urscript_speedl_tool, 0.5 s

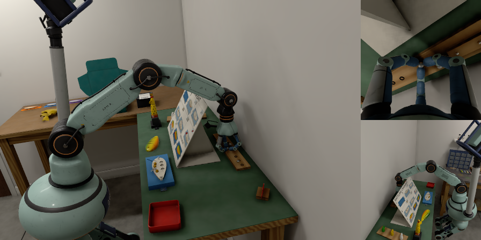R 154 613 1031, 0 100 0, 81 0 59, 13, tips 0 -14 133, 13 7 133, -13 7 133. Base. Camera 625, -4 40 92, 99 10 0

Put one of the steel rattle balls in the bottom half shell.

speedl(in_tool([0.000, 0.000, 0.000, 0.00, 0.00, 0.00]), a=5)
rq_move(255)
set_thumb([0.000, 0.005, -0.005])
set_index([-0.008, -0.005, -0.007])
set_middle([0.008, -0.006, -0.007])
set_base([0.000, 0.000, 0.000])
